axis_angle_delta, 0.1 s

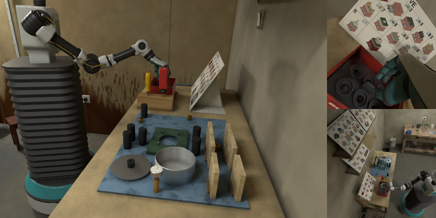R 675 -170 121, 9 -11 -99, 97 -20 11, 18, tips 15 30 124, 21 63 126, 4 64 126, -13 64 122, -27 66 109. Base. Camera 431 -1493 505, 17 90 -40, 98 -18 3

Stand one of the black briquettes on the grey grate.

position: 0.0 0.0 0.2; rotation: -0.45 0.89 0.03 0.1; gripper: 1.9; thumb: -0.1 -0.1 0.0; index: 0.0 0.0 0.0; middle: 0.0 0.1 -0.1; ring: 0.0 -0.1 0.0; little: 0.0 0.0 0.0
base: 0.0 0.0 0.0
